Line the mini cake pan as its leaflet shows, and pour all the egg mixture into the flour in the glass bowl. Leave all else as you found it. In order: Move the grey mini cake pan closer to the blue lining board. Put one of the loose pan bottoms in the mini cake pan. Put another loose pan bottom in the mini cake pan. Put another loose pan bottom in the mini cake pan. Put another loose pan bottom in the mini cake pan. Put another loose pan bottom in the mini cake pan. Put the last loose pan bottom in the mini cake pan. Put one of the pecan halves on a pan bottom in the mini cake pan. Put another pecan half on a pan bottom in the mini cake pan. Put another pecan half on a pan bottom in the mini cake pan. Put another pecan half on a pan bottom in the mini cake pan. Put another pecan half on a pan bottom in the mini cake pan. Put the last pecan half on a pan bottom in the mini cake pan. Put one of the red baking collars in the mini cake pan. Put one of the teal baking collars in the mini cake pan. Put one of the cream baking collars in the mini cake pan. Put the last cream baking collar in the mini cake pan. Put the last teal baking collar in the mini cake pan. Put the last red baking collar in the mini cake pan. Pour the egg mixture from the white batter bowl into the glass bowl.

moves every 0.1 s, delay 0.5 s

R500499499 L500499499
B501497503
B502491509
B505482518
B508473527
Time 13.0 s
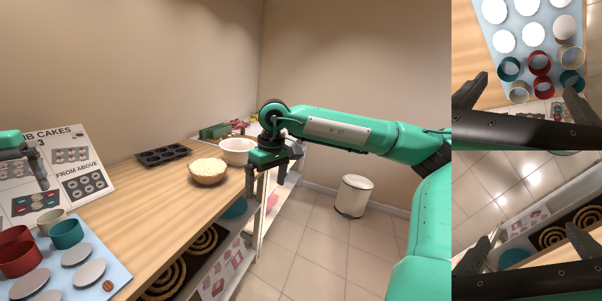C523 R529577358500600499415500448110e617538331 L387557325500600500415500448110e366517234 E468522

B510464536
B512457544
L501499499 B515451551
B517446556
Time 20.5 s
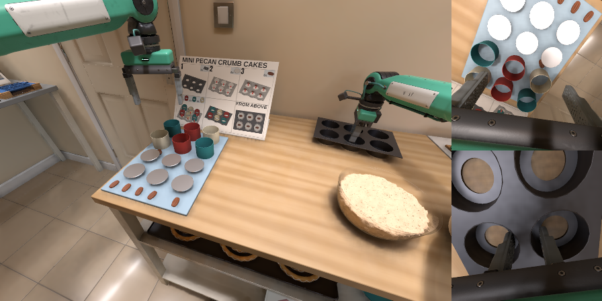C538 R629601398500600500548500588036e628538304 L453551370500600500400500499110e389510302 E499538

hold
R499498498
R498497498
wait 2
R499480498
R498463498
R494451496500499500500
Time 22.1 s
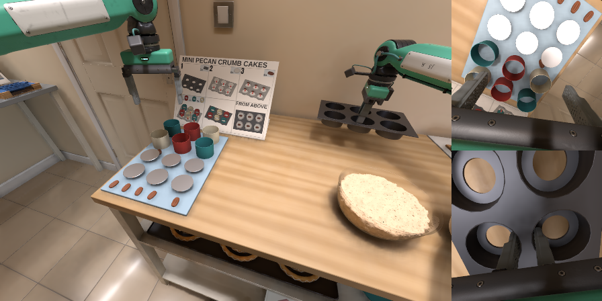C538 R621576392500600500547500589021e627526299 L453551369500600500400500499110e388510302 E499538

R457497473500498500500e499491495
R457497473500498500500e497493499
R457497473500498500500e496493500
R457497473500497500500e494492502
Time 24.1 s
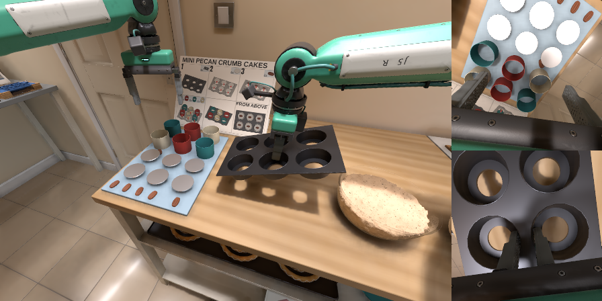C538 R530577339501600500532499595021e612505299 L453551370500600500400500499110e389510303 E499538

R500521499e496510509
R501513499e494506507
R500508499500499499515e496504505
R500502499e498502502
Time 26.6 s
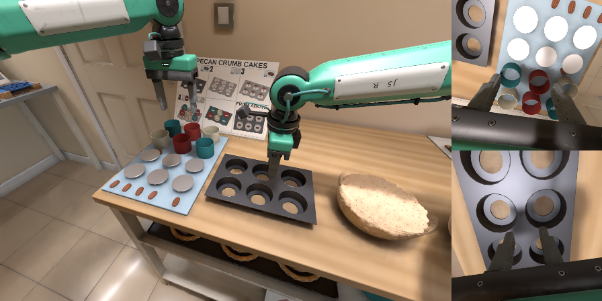C538 R536582338500600500515500599036e618510298 L472555358500600500404500527074e395509306 E499538

R550488505500475499500 L499525499
R550488505500476499500e521516478 L499507499
R550488505500476499500e518514479 L499500499
R549488506500476499500e516514481
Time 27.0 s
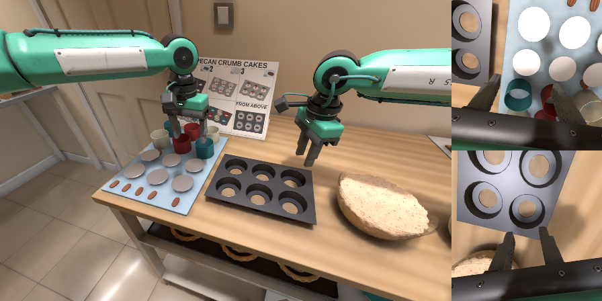C538 R558577340499600500478500598036e634518287 L475578356500600500405500530074e393518310 E499538

R549488506500476499500e514515483 L499499499
R549488506501475499500e512514485
R548488506501475499500e509510487
R548488506500476499500
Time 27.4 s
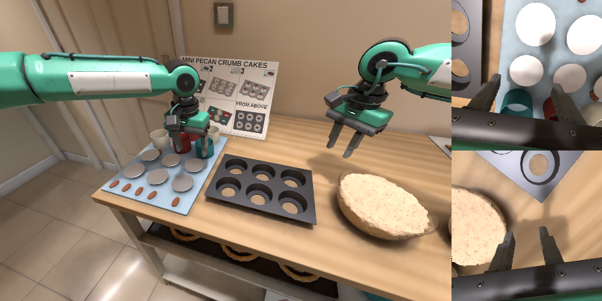C538 R580572342500600500444500583036e645526276 L474585356500600500405500530074e392521311 E499538

R545489505500478499500
R539491505500480499500
R523494503500488499500
hold
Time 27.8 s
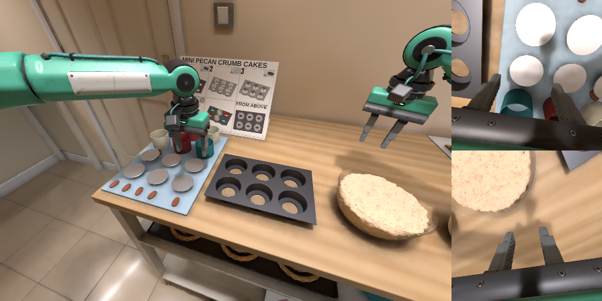C538 R602568345500600500417499556036e651532268 L474585356500600500405500530074e392521311 E499538

hold
R498498499
hold
hold
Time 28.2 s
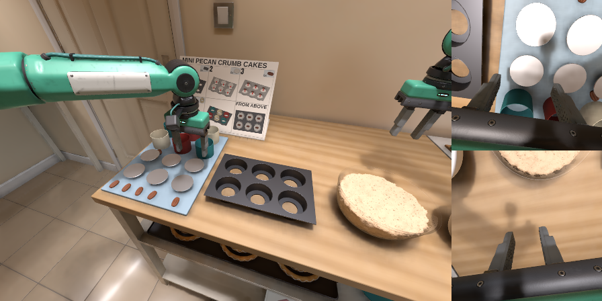C538 R619564347499600500405499531036e653536264 L474585356500600500405500530074e392521311 E499538

hold
R498498499 L499498498
hold
hold
hold
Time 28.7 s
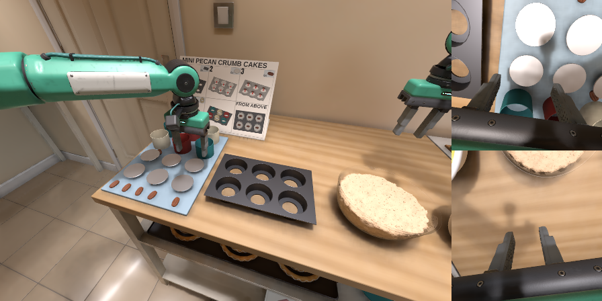C538 R619564347500600500405500531036e653535264 L474585356500600500405500530074e392521311 E499538

L499512501
L500525502
L500531501
L499529500e502512506
L499519499
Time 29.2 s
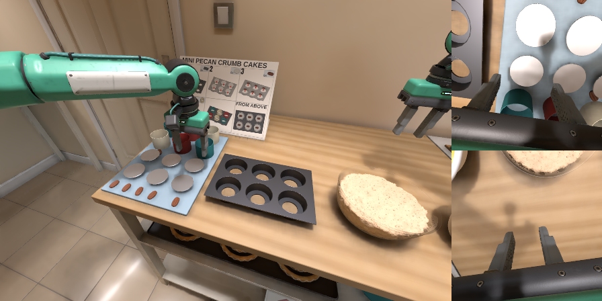C538 R619564347500600500405500531036e653535264 L474585356500600500405500530074e392521311 E499538

L499508498
L500502499
hold
hold
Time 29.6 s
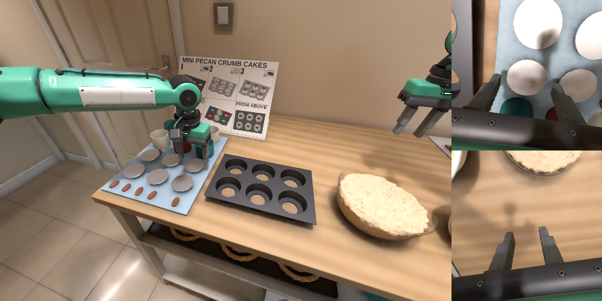C538 R619564347500600500405500531036e653535264 L474597356500600500405500530074e392526313 E499538

L499499499500500500487
hold
hold
hold
